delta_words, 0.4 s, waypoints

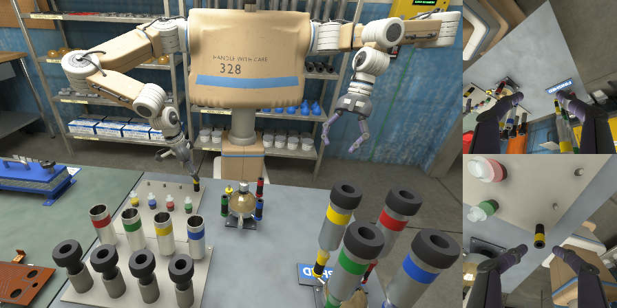R -116 531 702, 32 94 12, -35 0 94, 40, tips 0 -28 146, 0 28 146. L 326 357 622, -21 94 -28, 79 0 -61, 54, tips 0 36 146, 0 -35 147. Base. Camera 1357, 1 54 84, 100 -3 0

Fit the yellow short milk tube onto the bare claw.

R right 2 down 3 near 1 close 2t500502500i500498500 L right 0 tipaway 0 open 1t500501500i500500500 B500500500
